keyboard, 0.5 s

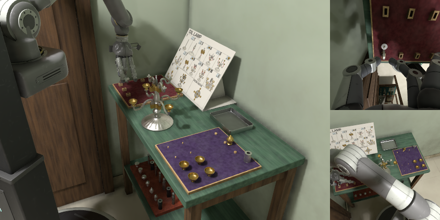R -230 636 1432, -7 99 -10, 42 -6 -91, 20, tips 0 -23 175, 30 124 157, 0 20 177, -30 122 159. Base. Camera 712, 0 51 86, 100 1 0

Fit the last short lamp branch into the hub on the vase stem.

> a2 f15 s1 thumb 0 -2 1 index 0 1 0 middle 0 5 2 ring 0 1 -1
